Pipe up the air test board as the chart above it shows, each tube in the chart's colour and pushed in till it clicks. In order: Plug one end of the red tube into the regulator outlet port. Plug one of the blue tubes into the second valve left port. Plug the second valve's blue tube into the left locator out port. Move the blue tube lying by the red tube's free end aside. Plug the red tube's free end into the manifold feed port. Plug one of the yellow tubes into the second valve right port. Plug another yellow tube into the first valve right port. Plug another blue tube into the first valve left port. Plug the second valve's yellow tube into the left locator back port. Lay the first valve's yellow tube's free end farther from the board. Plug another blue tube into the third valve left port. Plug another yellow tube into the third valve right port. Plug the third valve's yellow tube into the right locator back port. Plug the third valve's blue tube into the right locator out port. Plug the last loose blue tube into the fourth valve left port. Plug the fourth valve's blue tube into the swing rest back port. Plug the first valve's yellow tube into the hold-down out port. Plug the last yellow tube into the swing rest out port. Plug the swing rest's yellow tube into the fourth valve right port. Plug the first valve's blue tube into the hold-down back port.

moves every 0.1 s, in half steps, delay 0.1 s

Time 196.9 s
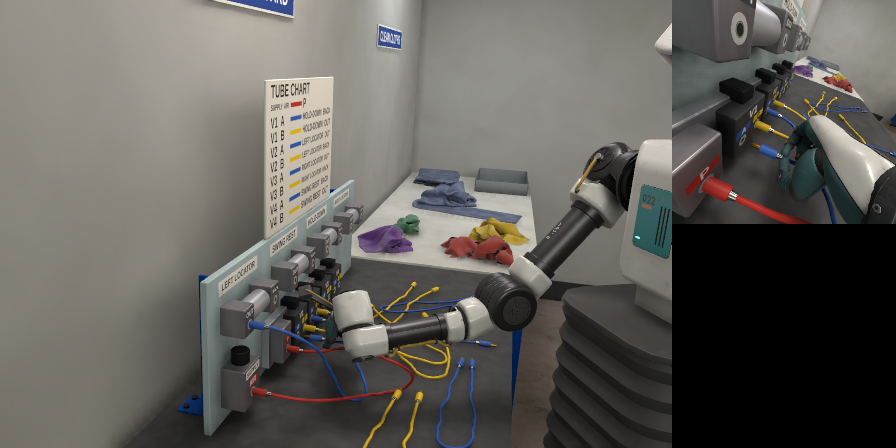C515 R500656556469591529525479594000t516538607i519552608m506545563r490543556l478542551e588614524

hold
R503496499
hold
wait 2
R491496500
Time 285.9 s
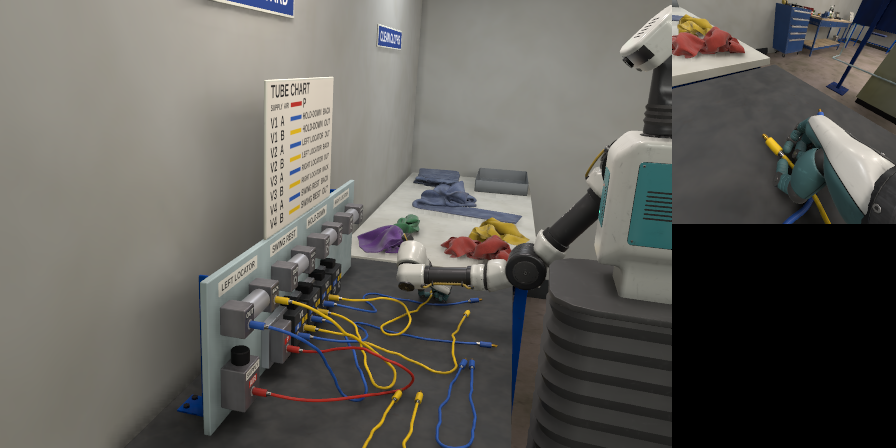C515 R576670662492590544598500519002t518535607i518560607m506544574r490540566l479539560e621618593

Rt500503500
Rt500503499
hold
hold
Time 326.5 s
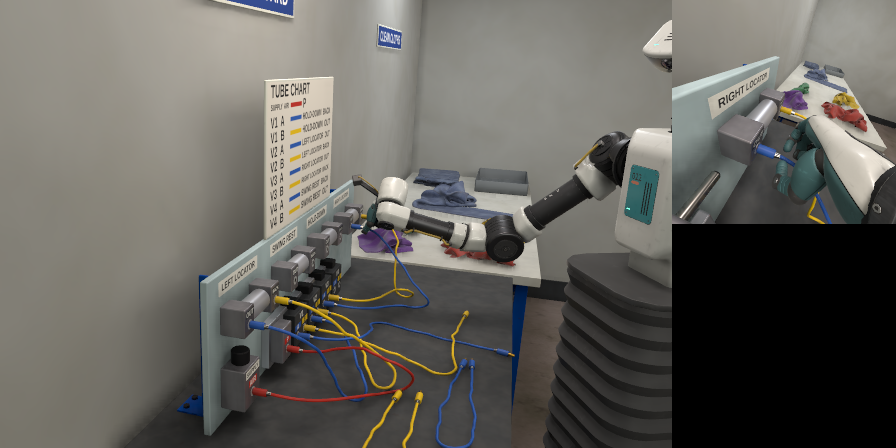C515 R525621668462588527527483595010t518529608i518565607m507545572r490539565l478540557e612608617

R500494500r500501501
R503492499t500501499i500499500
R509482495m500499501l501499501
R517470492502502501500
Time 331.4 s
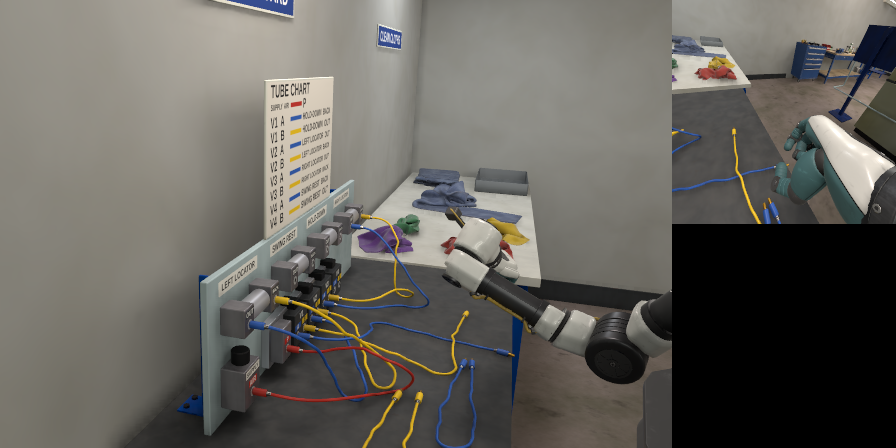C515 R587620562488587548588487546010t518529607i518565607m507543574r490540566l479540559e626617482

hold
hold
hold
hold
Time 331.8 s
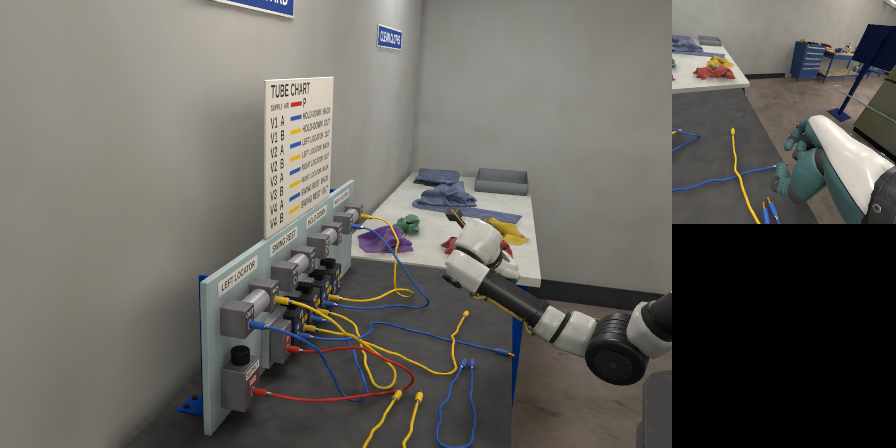C515 R587620562488587548588487545010t518529607i518565607m507543574r490540566l479540559e626617482

hold
hold
hold
hold
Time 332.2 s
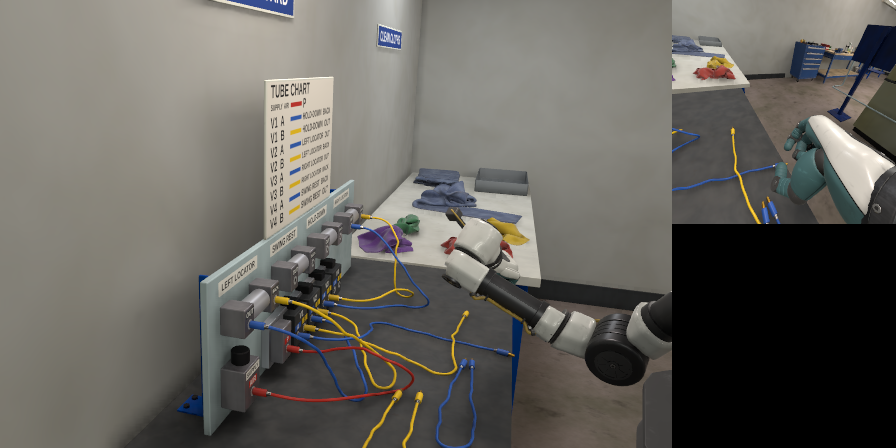C515 R587620561488587548588487545010t518529607i518565607m507543574r490540566l479540559e626617481

R500524489497502503500
R498554479496504505500
R499586469492504507500
R499602464491506509500
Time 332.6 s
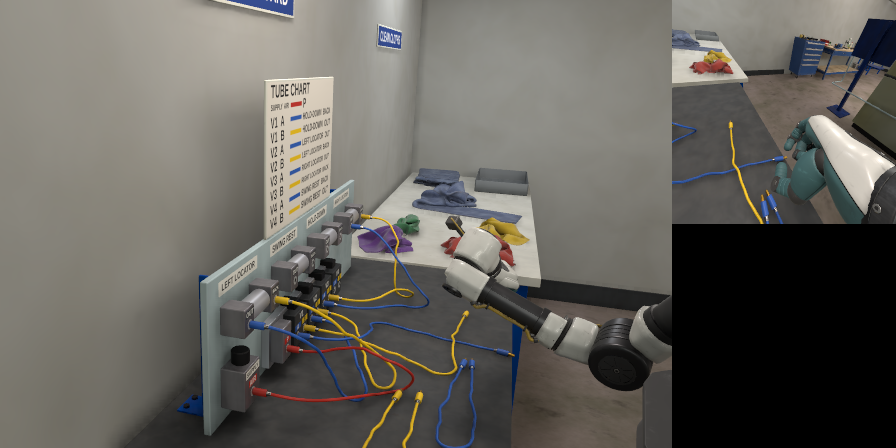C515 R586633558486588545590492544010t518529607i518565607m507543574r490540566l479540559e628620478

R499612462491506511500
R499612464491506509500
R501592474493504506500
R502568486496502505500
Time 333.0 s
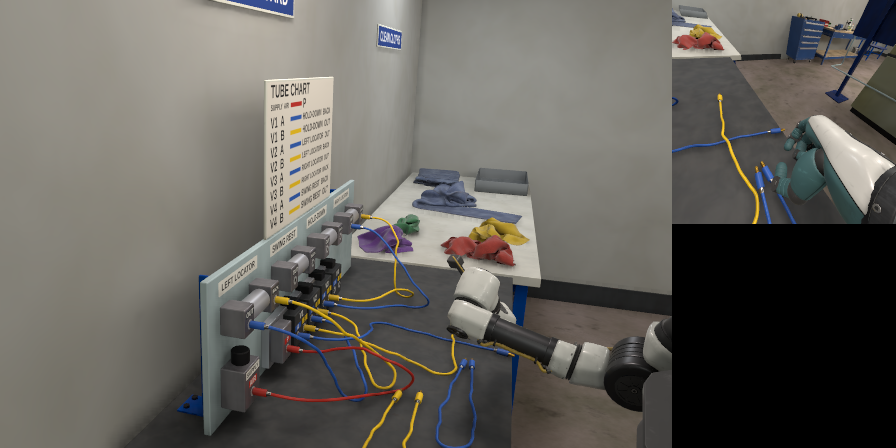C515 R586654552483590541591499541010t518529607i518565607m507543574r490540566l479540559e631624471

R501542494
R502522496
R501506498
R501500498
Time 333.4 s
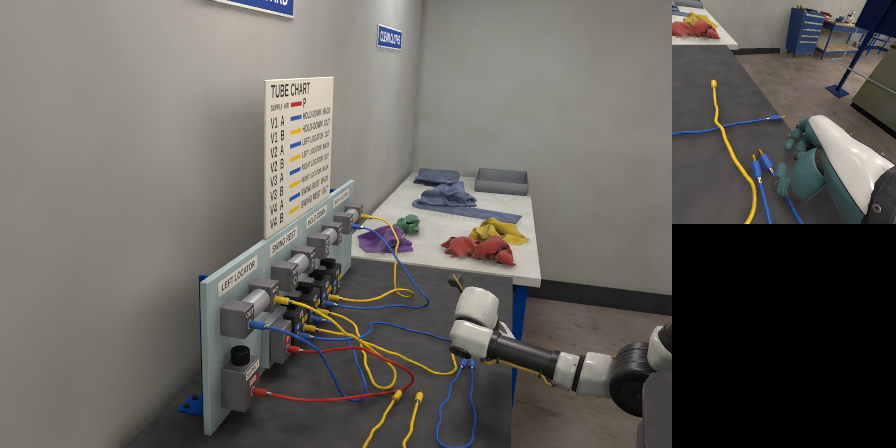C515 R586659552482590540591500541010t518529607i518565607m507543574r490540566l479540559e632625470

hold
hold
R492510499500504500500
R484526502500508500500
R479540502500510500500
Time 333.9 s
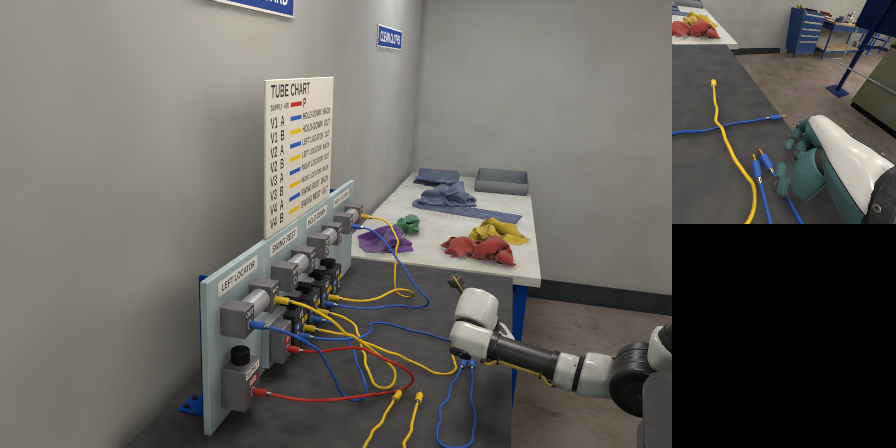C515 R585660552483590540592500539010t518529607i518565607m507543574r490540566l479540559e629624470

R484544502500510500500
R489536500
R496522498
R501508498500500500500
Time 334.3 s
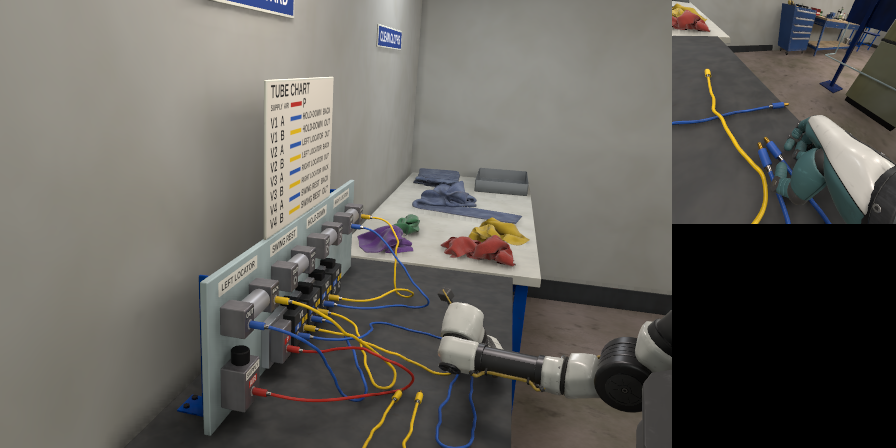C515 R582669552485590541594500534010t518529607i518565607m507543574r490540566l479540559e625622470

hold
hold
hold
hold
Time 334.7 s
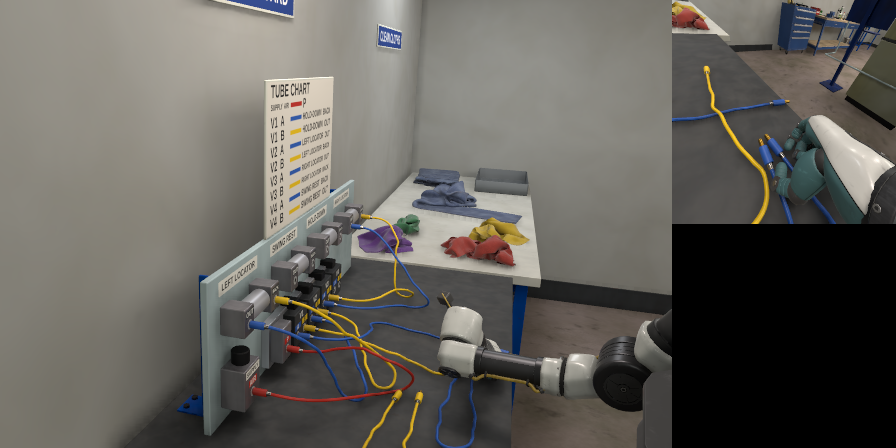C515 R583670552485590541594500534010t518529607i518565607m507543574r490540566l479540559e625622470

R501498498
hold
R501498498
hold
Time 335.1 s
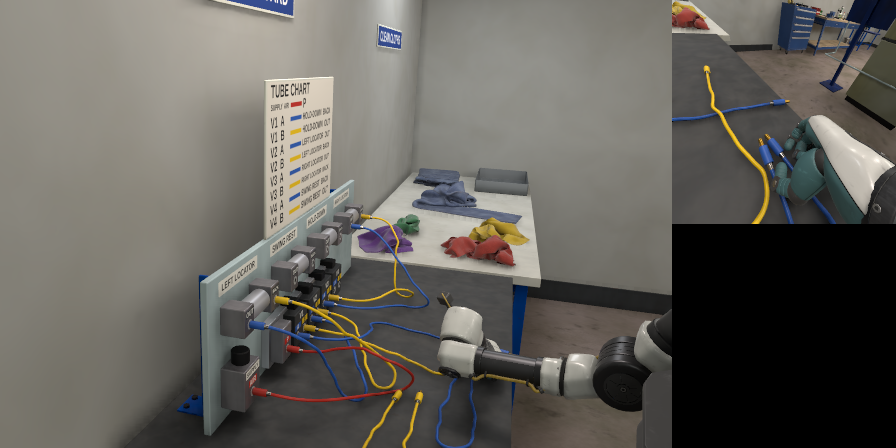C515 R583670552485590541594500534010t518529607i518565607m507543574r490540566l479540559e625622470

hold
Rt500505500i501495501
Ri501495500
Ri501495500
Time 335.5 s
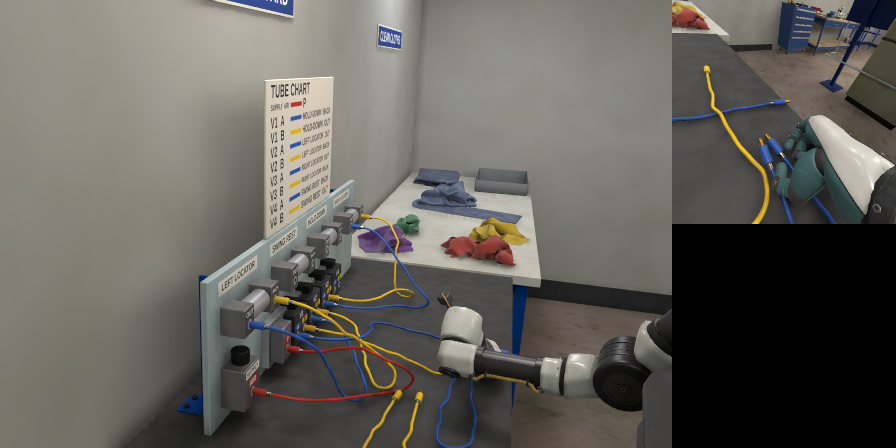C515 R583670552485590541594500534006t518532607i518561608m507543574r490540566l479540559e625622470

Ri500495500
Rt499502500i500497500
Rt499499499i500499499
Rt500505497i501493496m500500499r500500499l500500499
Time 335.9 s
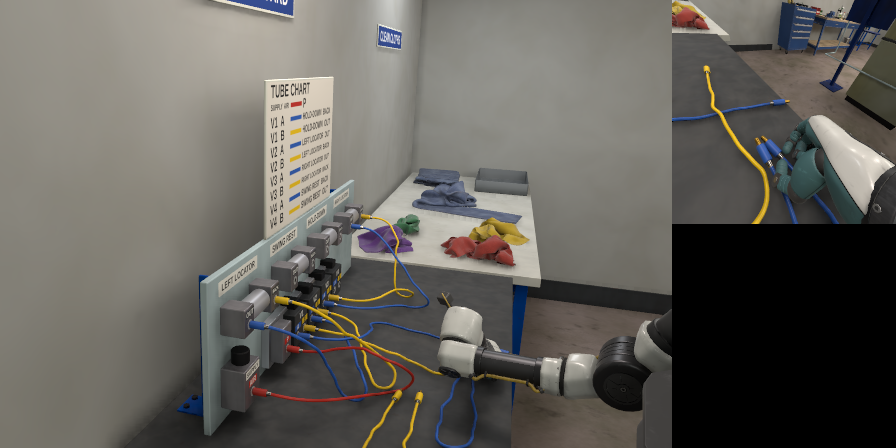C515 R583670553485590541594500534002t518534607i518558608m507543574r490540566l479540559e625622470

Rt501514492i503485491m500500497r500500497l500500498
Rt503522487i505480486l500500497
Rt502521487i504481487m500500497r500500497
R499492497t502517490i503484490m500500497r500500497l501501498
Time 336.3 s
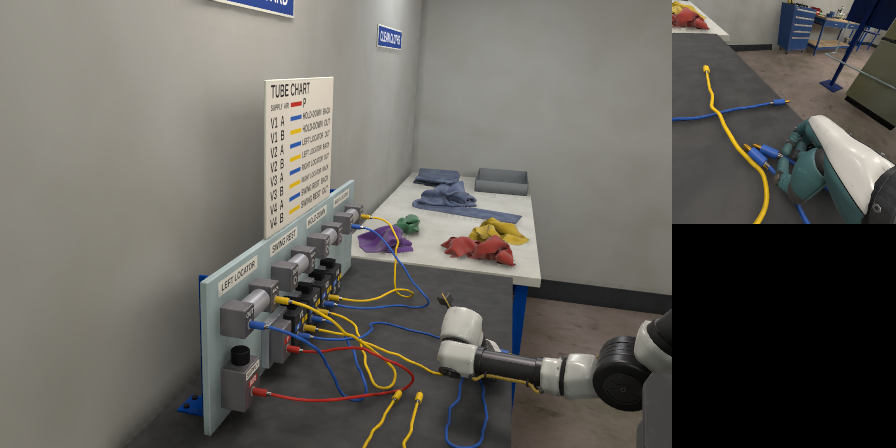C515 R583670553485590541594500534000t518537605i519554607m507543571r490540563l479540556e625622470

R499486497t502513493i503487492m500500497l501501498
R499472497t501511494i502489493m500500497r500500497l501501498
R501456498t501512494i502488493m500500497l500500498
R501452498m500500497r500501497l500500498
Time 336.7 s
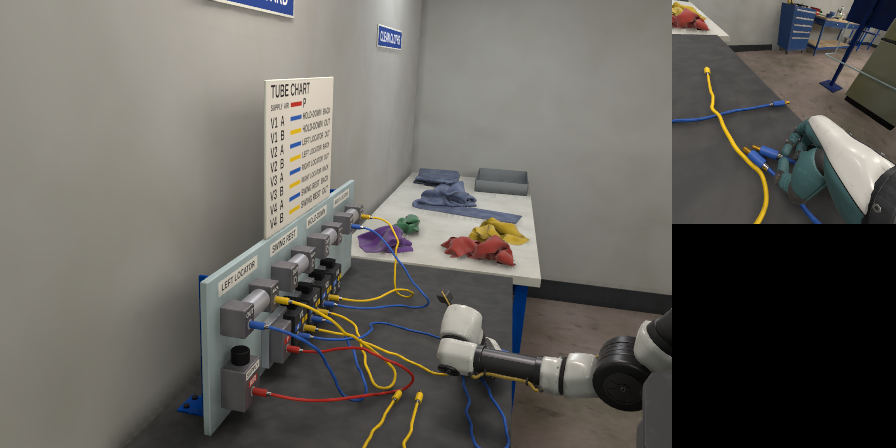C515 R582667552485590541594500534000t518537606i519554608m507544567r490540560l479541554e625622470

R501466498
R501480498m500500497r500501498l500501498
hold
hold
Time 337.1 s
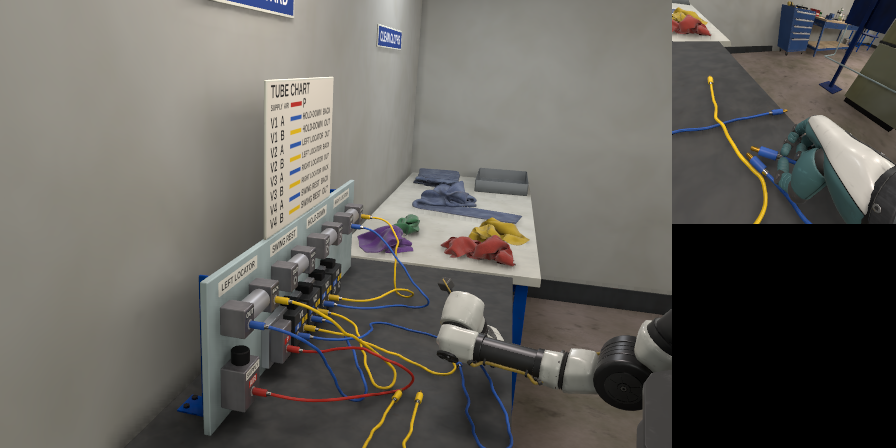C515 R582661552485590541594500534000t518537607i520554608m507544564r490541557l479541552e625622471

Rt502513493i502487492m500502499r499501499
hold
hold
R499492497r500502499
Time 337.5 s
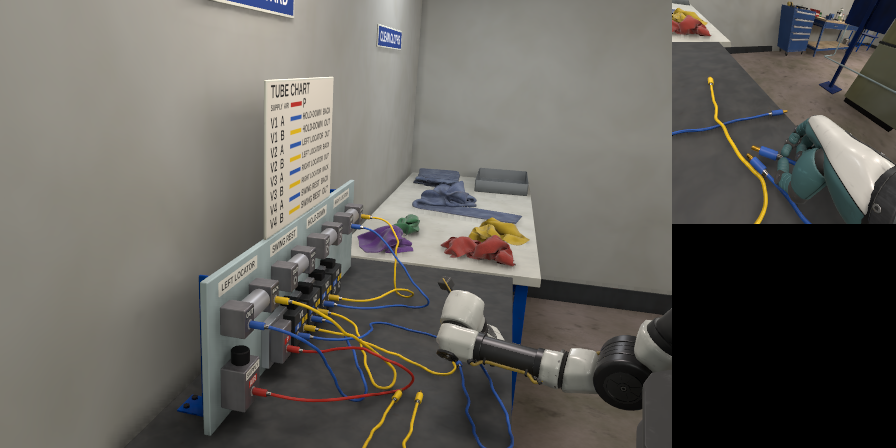C515 R582661553485590541594500534000t517537607i519553609m507545562r490542556l478542551e625622471

R495472496504498502500
R491448496507494503500
R488422492512490503500
R485404489514486504500
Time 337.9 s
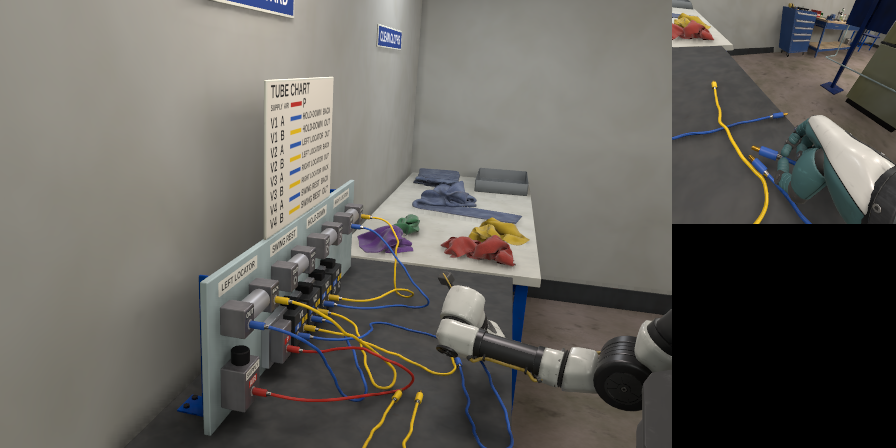C515 R581653552482588544593500537000t517537607i519553609m507545562r490543556l478542551e626623470

R486394487515486507500
R486394487515486507500t502516490i503485489
R489396486515486507500t503519488i504483487
R490394484515486507500t503521486i504481485
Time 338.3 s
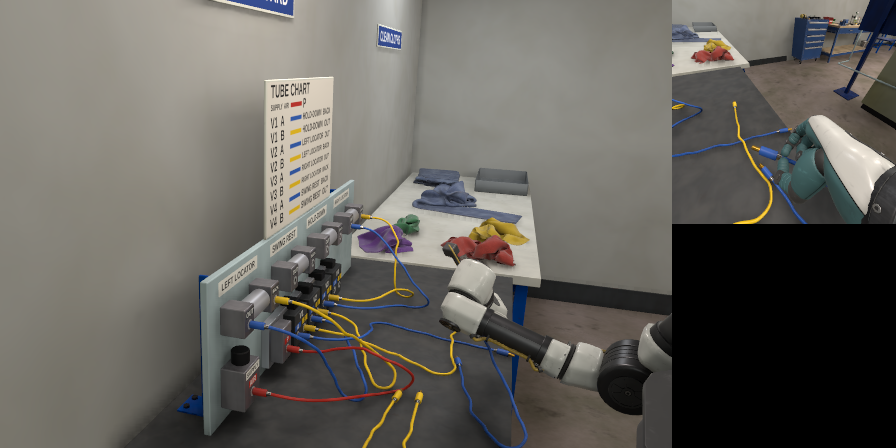C515 R578635551475583550589500545000t517537607i519553609m507545562r490543556l478542551e626623469

R490394482514486508500t502517490i503484489m500500499l500501499
R490394482512486508500t502514492i503487491
R493394481514484508500
R495396482514484508500m500500501
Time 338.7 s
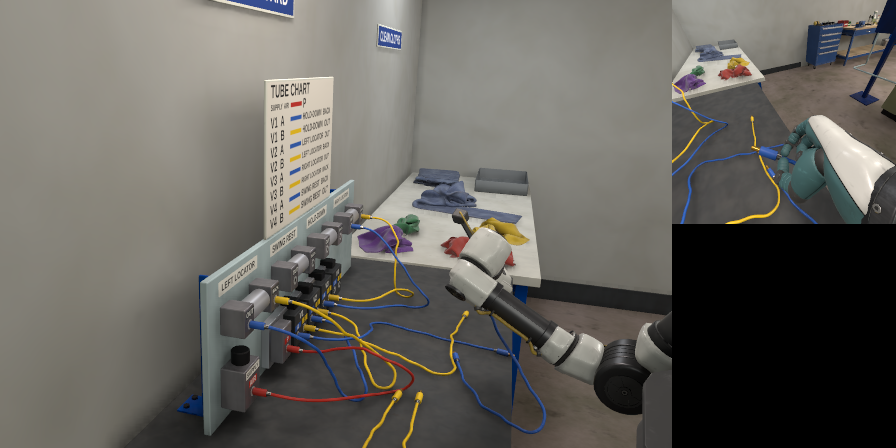C515 R575614548465577554584500554000t517537607i519553609m507545562r490543555l478543550e623622469

R497416483510488507500
R498436486508492506500
R500460489
R501476494504496502500
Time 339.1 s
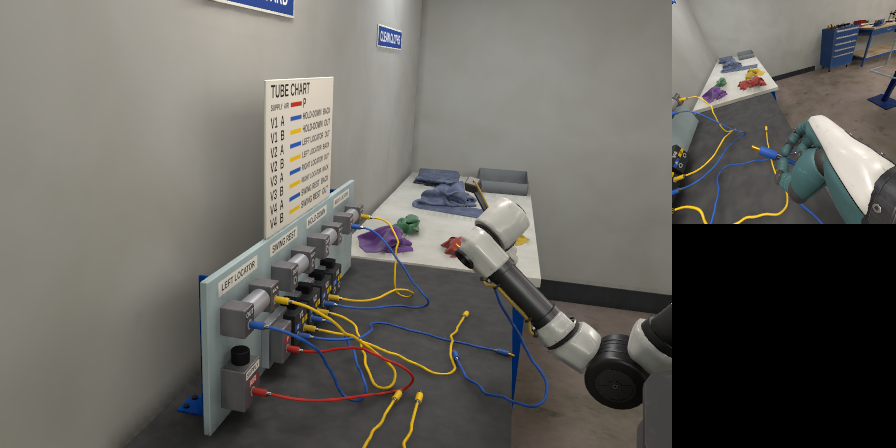C515 R575598545458571556580500560000t517537607i519553609m507545563r490544555l478543550e620620469

R500488496
hold
hold
hold
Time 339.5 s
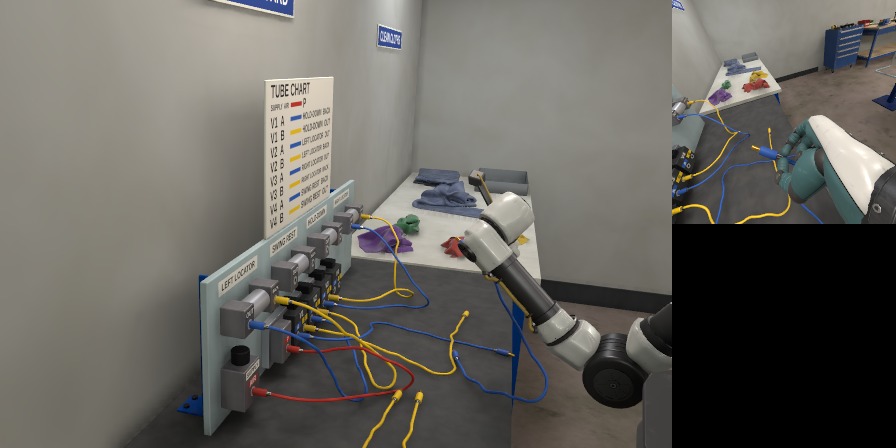C515 R575597545457571556579500562000t517537607i519553609m507545563r490544555l478543550e620620469

hold
R500496496
hold
hold
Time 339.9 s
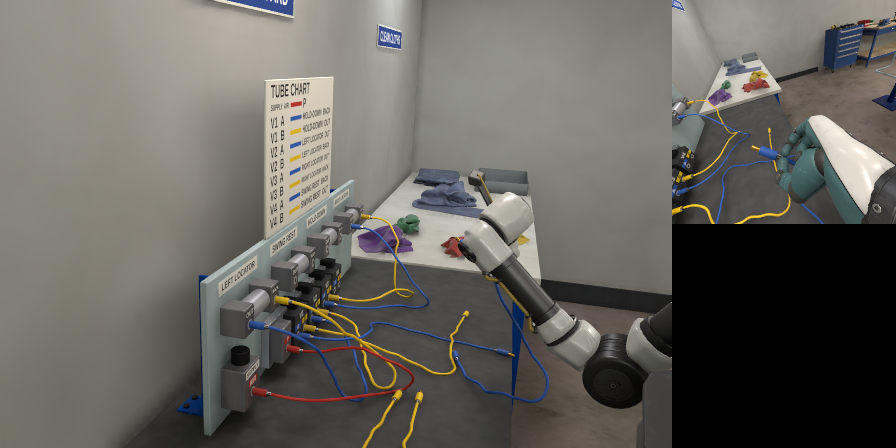C515 R574597545457571556579500562000t517537607i519553609m507545563r490544555l478543550e620620469

hold
hold
B500499501
B500494505
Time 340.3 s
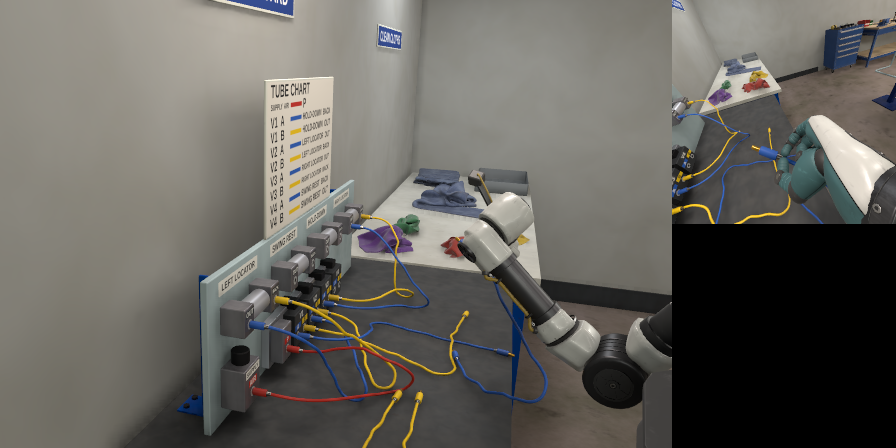C515 R574597545457571556579500562000t517537607i519553609m507545563r490544555l478543550e620620469

B500488510
B500481515
B501475519
B501468524
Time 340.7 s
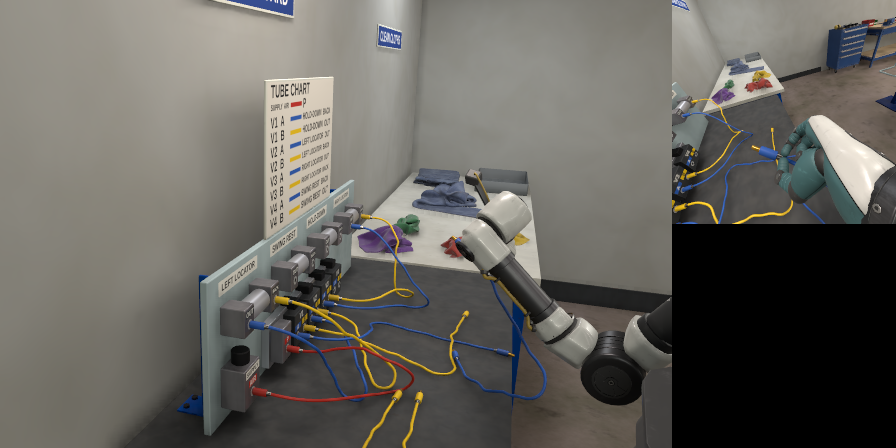C515 R571596548454571554576499565000t517537607i519553609m507545563r490544555l478543550e620620475

B501463528
B501459532
B502455535
B502452538
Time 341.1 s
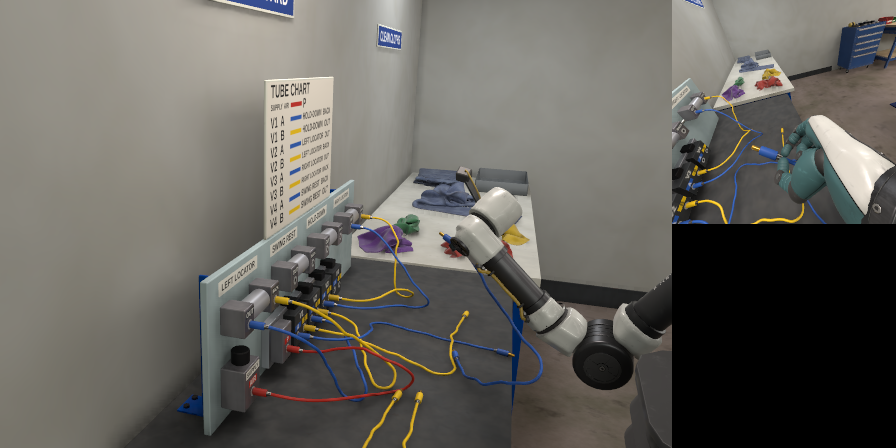C515 R565597558450571550570500571000t517537607i519553609m507545563r490544555l478543550e620620489

B503448541
B503446543
B503446543
B502445543
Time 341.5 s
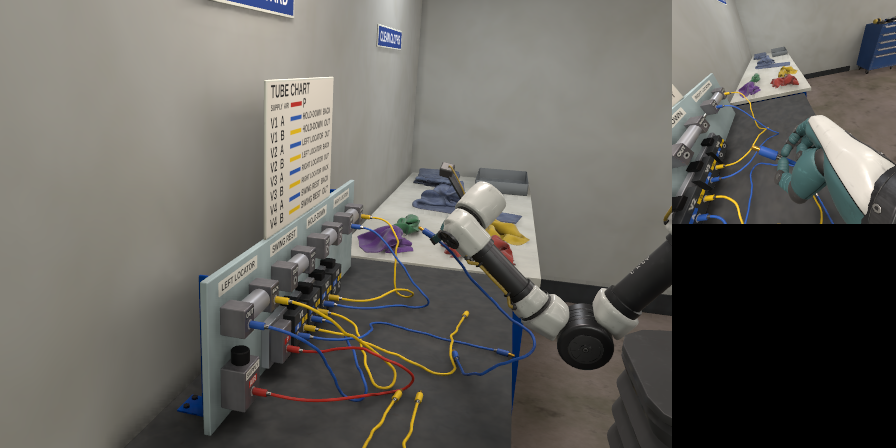C515 R556597568444571544562500579000t517537607i519553609m507545563r490544555l478543550e617620507

B502445542
B502447541
B503449540
B502452538
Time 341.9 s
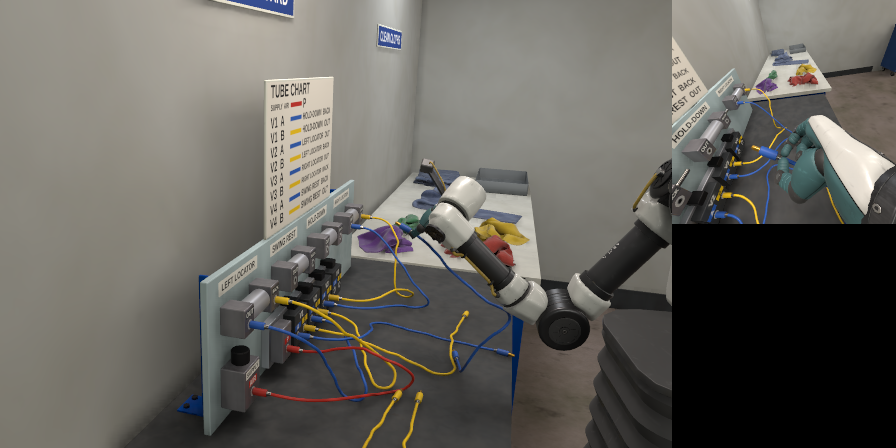C515 R543597579439571536550500586000t517537607i519553609m507545563r490544555l478543550e613620525

B502455536
B502459532
B501464528
B501469524
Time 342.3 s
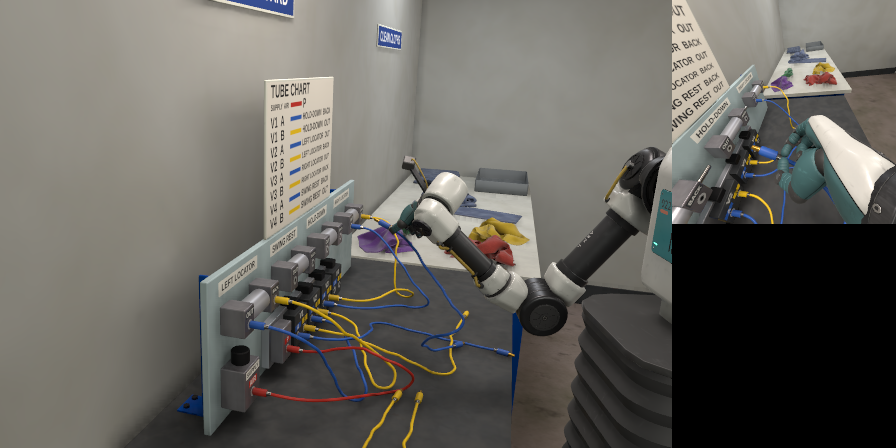C515 R533597585436571530542500591000t517537607i519553609m507545563r490544555l478543550e607620538

B501475520
B500482515
B500488510
hold
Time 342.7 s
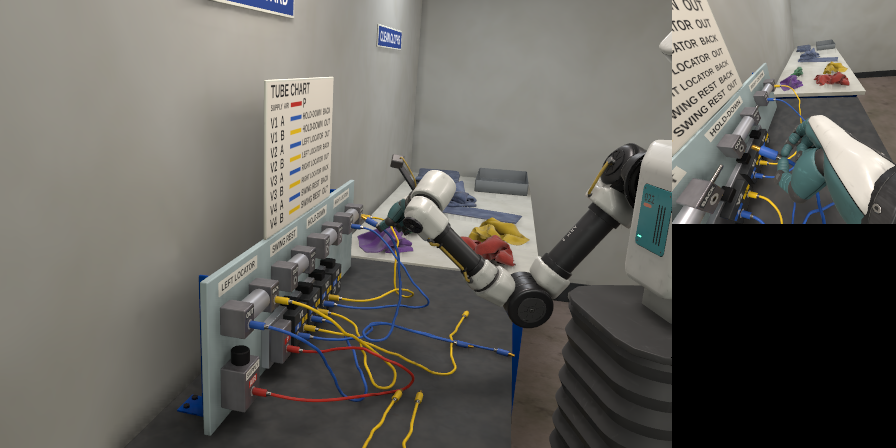C515 R527597588435571527537500593000t517537607i519553609m507545563r490544555l478543550e604620544

hold
hold
hold
hold
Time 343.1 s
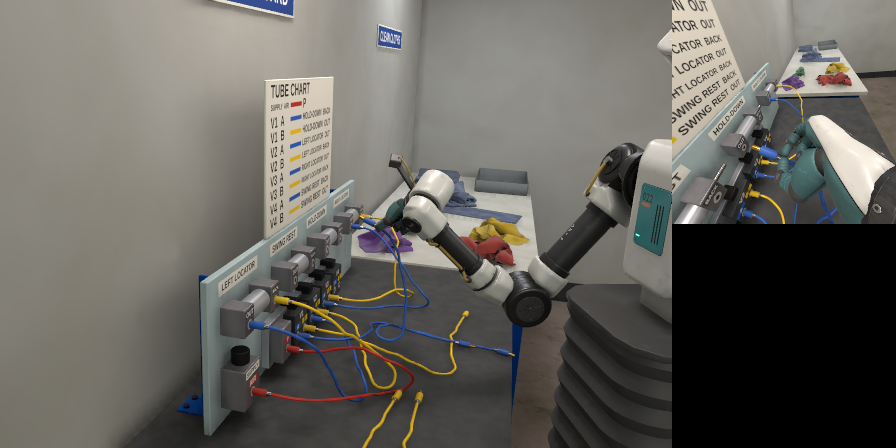C515 R527596587434571527537499593000t517537607i519553609m507545563r490544555l478543550e604620545

hold
hold
hold
hold
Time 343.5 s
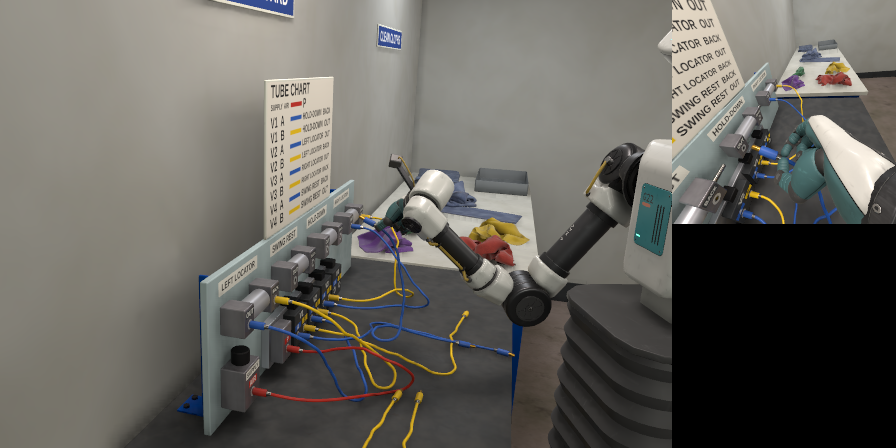C515 R527597588434571527537500593000t517537607i519553609m507545563r490544555l478543550e604620545

hold
hold
hold
hold
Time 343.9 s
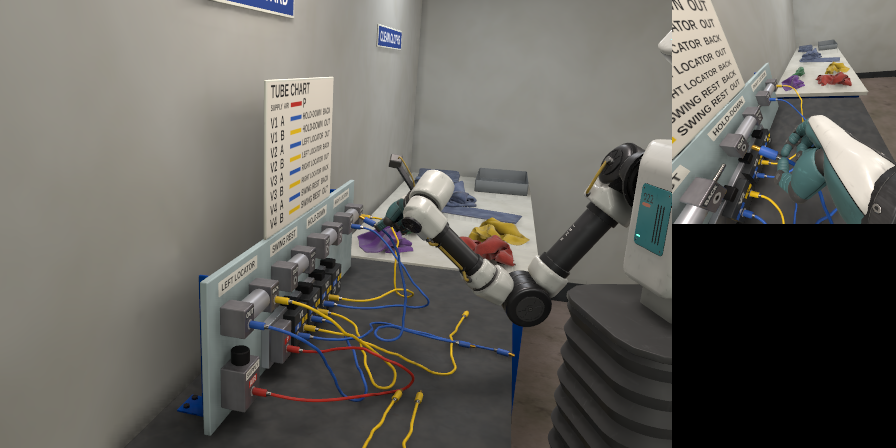C515 R527597588434571526537500593000t517537607i519553609m507545563r490544555l478543550e604620545

hold
hold
hold
hold
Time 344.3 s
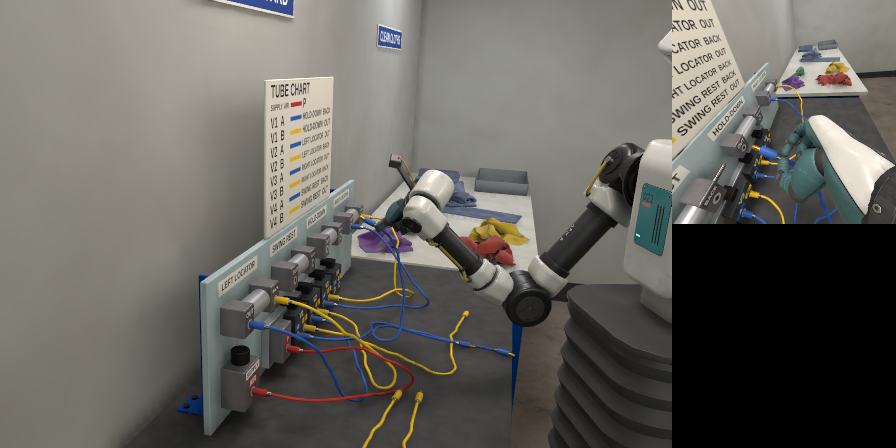C515 R527597588434571527537500593000t517537607i519553609m507545563r490544555l478543550e604620545

hold
R499518513495498498500
R493542530489498495500
R489568552484496491500
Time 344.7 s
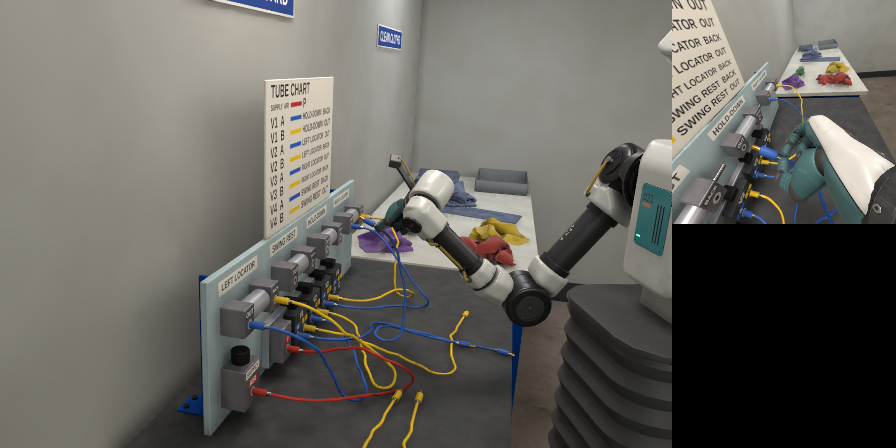C515 R527599589435572524536501593000t517537607i519553609m507545563r490544555l478543550e606621549

R489582563479496488500t502516490i503485489l500499500
R492588571477494487500t503519488i504483487
R494588572475496487500t503521486i504481485
R498586572475496487500t504523484i505479483
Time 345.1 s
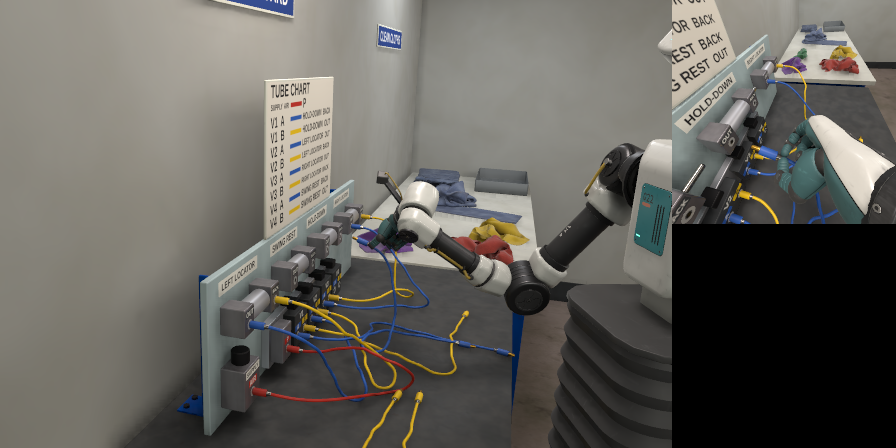C515 R524619603441580510534513593000t517537607i519553609m507545563r490544555l478542550e612619567

R502586573475496487500t504525481i506477480
R506586573475494487500t504526480i506476479
R506588573475494487500
R504588568478496486500
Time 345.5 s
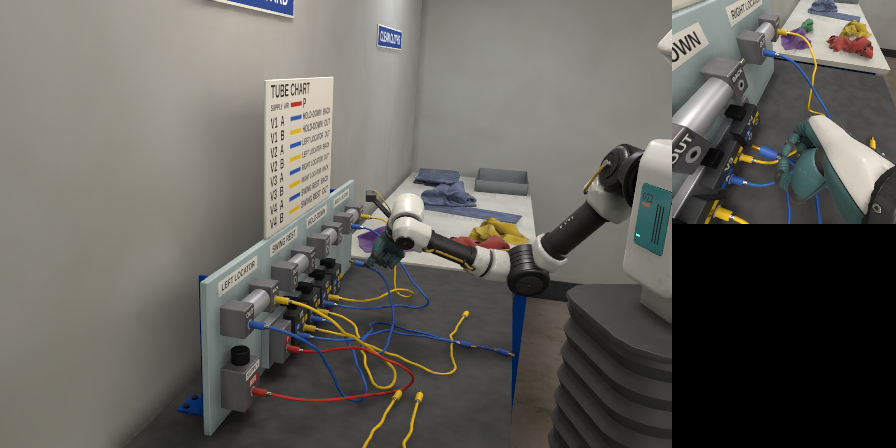C515 R525638618449586494533526591000t517537607i519553609m507545563r490544555l478542550e617613581

R499586561482498487500
R485572542485498493500
R476552524
R477530507497498501500
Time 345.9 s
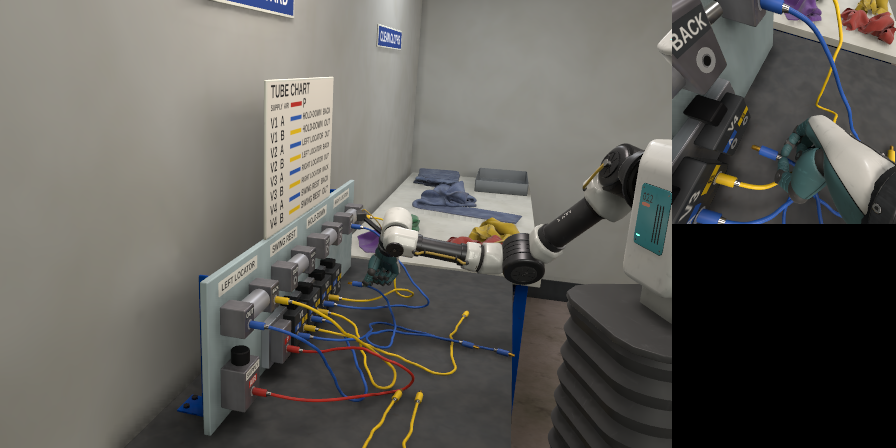C515 R523652627454587484534534588000t517537607i519553609m507545563r490544555l478542550e612610582

R487514499
R495504496t504525481i506477480
R499498497t504521485i505480484m500500499r500500499l500501500
Rt503517489i504483488m500500498r500501499l500501499
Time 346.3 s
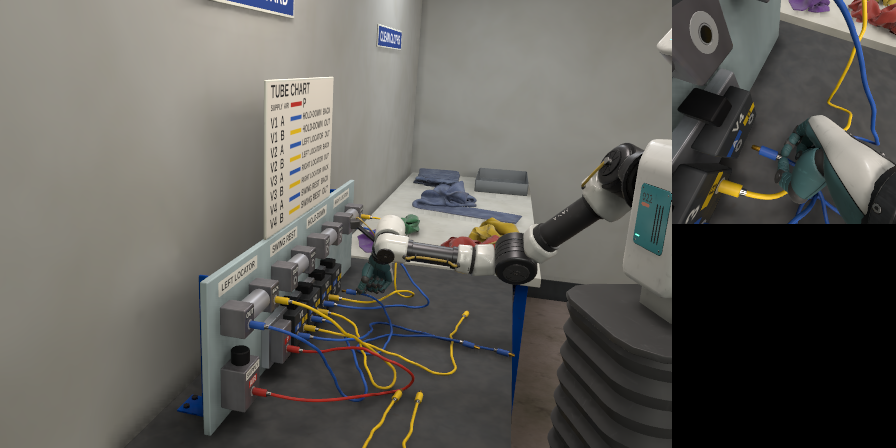C515 R521656627454587483533535588000t517537607i519553609m507545563r490544555l478542550e609610581

Rt502514492i503486491m500500499
Rl501500500
Rm500500501r500499500
hold
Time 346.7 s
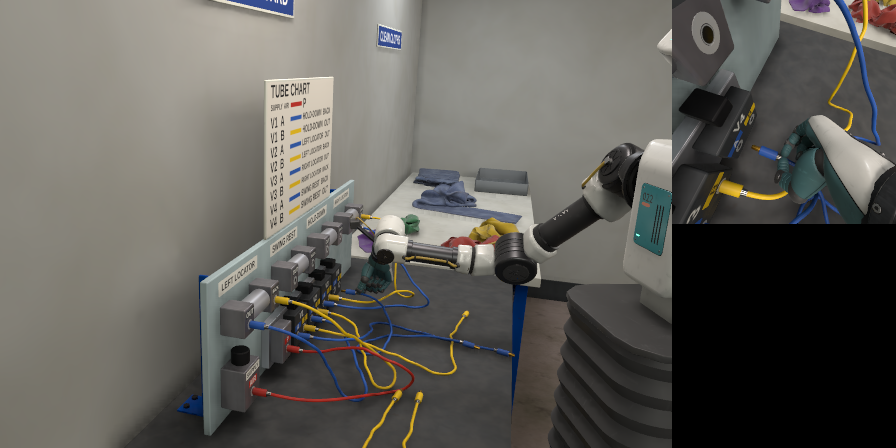C515 R520656628454587483533534588000t517537608i519553609m507545561r490544555l478542550e609610580

R496496498501496503500
R487498501504490506500
R481498502505488509500
R486496502
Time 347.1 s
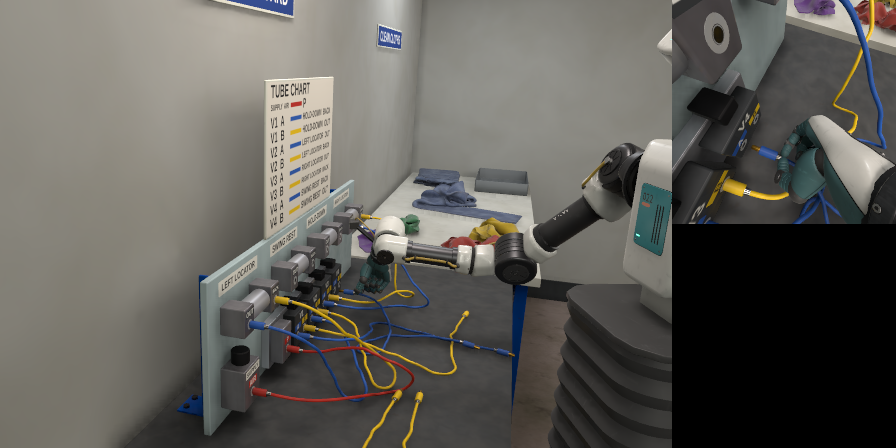C515 R517656628452586482526534590000t517537608i519553609m507545562r490543555l478542550e609610580

R491496500
R491496500
R491496500
R491494500
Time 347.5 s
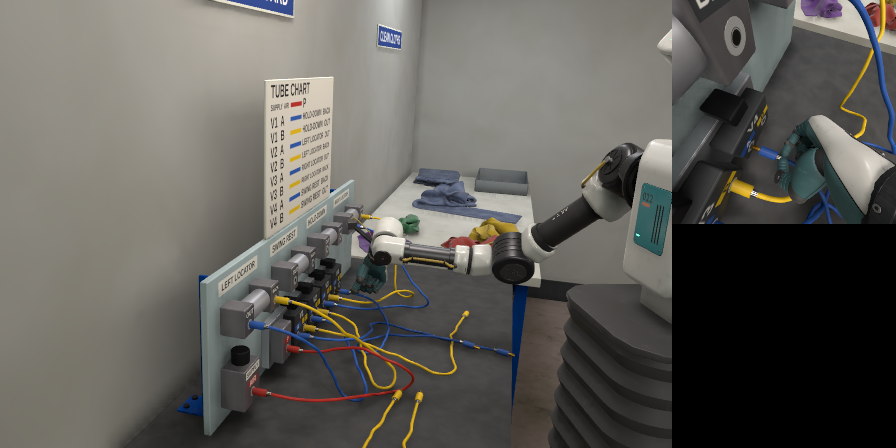C515 R516656629451586482526534590000t517537608i519553609m507545562r490543555l478542550e607609579

R496496500
R496496500t502516490i503485489r500500501l500499501
R496496498t503518488i504483487
R495496498t503521486i504481485
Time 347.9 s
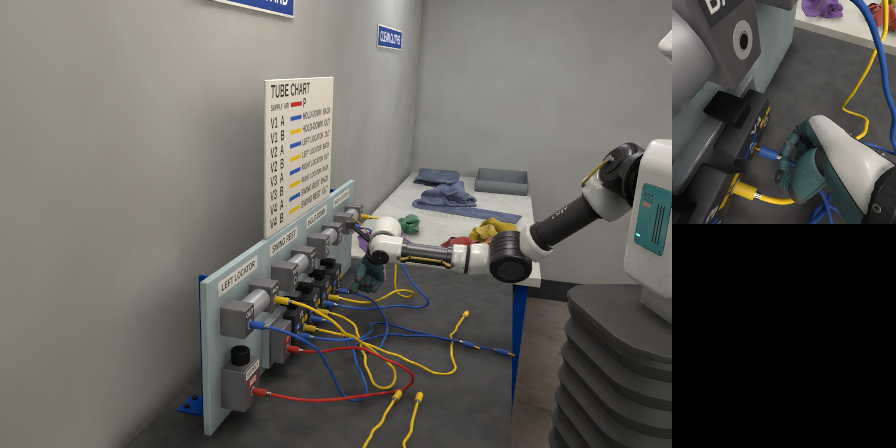C515 R515656629452586482526534590000t517537608i519553609m507545562r490543556l478542551e606608579

Rt504523484i505479483
R496494498t504525482i505477481
Rt505527479i506476478
hold
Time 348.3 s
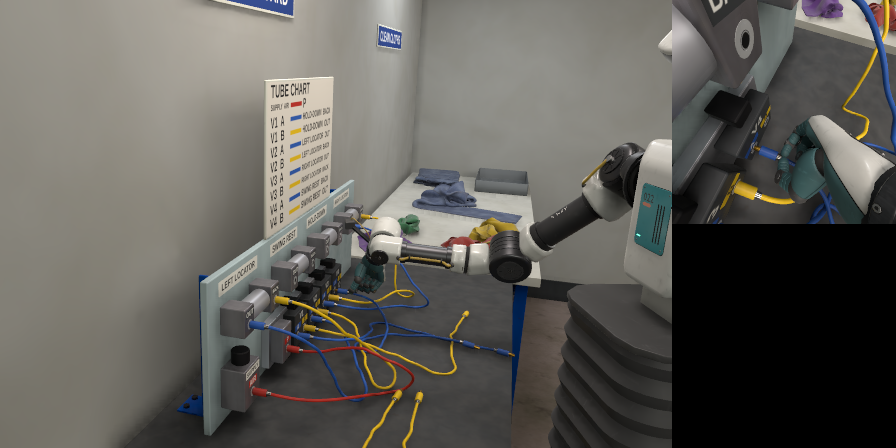C515 R515656629452586482526534590000t517537607i519553609m507545562r490543556l478541551e605608579

hold
R491492500
R484490502
R474488504
R472490505
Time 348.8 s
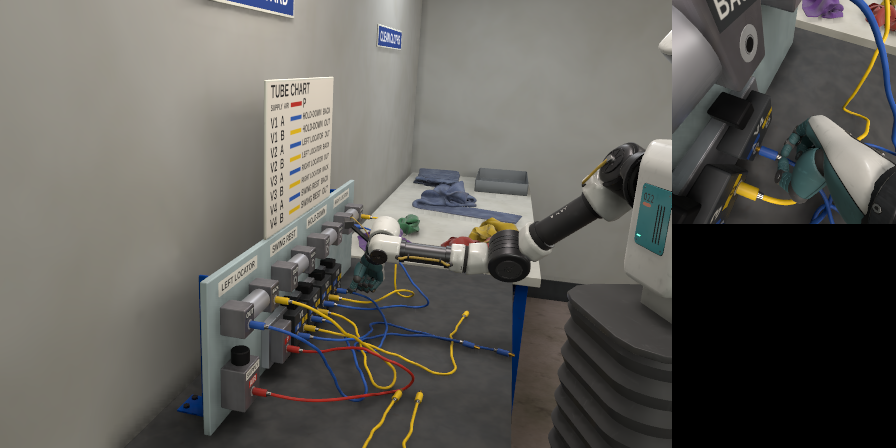C515 R514656629452586482527534590000t517537608i519553609m507545562r490543556l478541551e603607578

R470490504
R473496501
R476498500
R478500501
